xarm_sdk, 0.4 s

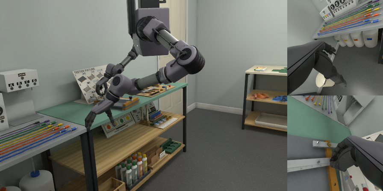R 317 -448 76, -1 1 -100, 95 32 0, 17, tips 14 31 124, 22 62 125, 5 64 125, -12 42 56, -28 39 52. L 320 390 133, 0 0 -100, -100 0 0, 96, tips 15 12 123, 26 -105 124, 5 -106 125, -16 -106 122, -40 -102 103. Base. Camera 284 1428 541, -15 -95 -26, -98 17 -4
right.set_servo_cartesian([316.8, -447.7, 76.1, -179.7, -0.5, 108.7])
right.set_gripper_position(152)
right.move_thumb(14.4, 30.6, 124.2)
right.move_index(21.8, 61.8, 124.7)
right.move_middle(5.0, 63.8, 125.2)
right.move_ring(-11.7, 42.0, 56.1)
right.move_little(-27.5, 39.1, 51.8)
left.set_servo_cartesian([320.1, 389.6, 133.0, 180.0, 0.0, -90.0])
left.set_gripper_position(850)
left.move_thumb(15.0, 12.0, 123.1)
left.move_index(25.9, -105.4, 124.4)
left.move_middle(5.0, -106.2, 125.3)
left.move_ring(-16.1, -106.3, 121.7)
left.move_little(-39.7, -102.0, 103.2)
base.move(0.0, 0.0, 0.0)

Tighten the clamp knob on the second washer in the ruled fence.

right.set_servo_cartesian([318.8, -447.6, 75.7, -179.7, -0.2, 63.5])
right.set_gripper_position(21)
right.move_thumb(15.8, 40.6, 121.3)
right.move_index(21.8, 59.0, 123.7)
right.move_middle(5.0, 56.1, 122.7)
right.move_ring(-11.6, 43.6, 55.4)
right.move_little(-27.3, 39.3, 51.4)
left.set_servo_cartesian([320.4, 389.7, 133.4, 180.0, 0.0, -90.0])
base.move(-0.1, -0.1, 0.0)
